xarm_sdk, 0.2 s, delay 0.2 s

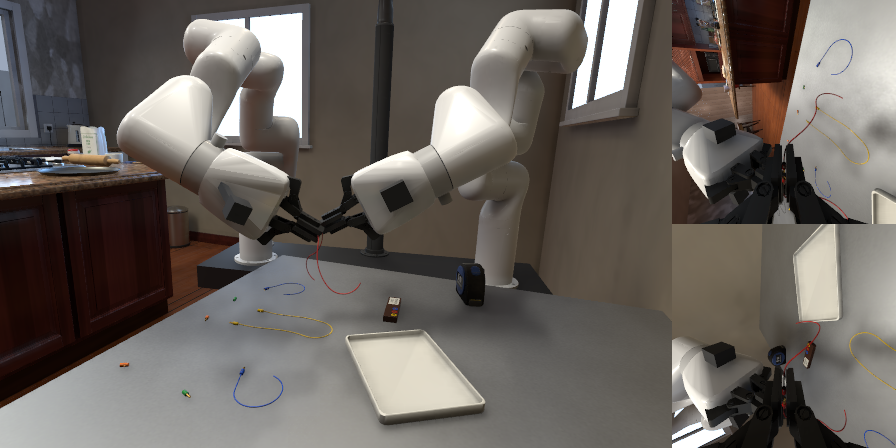R 581 -17 980, -15 86 -49, 9 -48 -87, 4. L 525 14 980, 15 -86 -48, -8 47 -88, 4. Camera 1123 150 1113, -95 -22 -22, -23 97 2
right.set_servo_cartesian([581.3, -16.9, 979.7, -119.0, 0.0, 10.1])
right.set_gripper_position(39)
left.set_servo_cartesian([525.1, 13.9, 979.7, -118.8, -0.2, -170.2])
left.set_gripper_position(36)

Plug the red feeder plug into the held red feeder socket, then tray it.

right.set_servo_cartesian([581.2, -17.3, 979.7, -119.0, 0.0, 10.1])
right.set_gripper_position(0)
left.set_servo_cartesian([526.7, 14.4, 980.9, -118.9, 0.0, -170.2])
left.set_gripper_position(0)
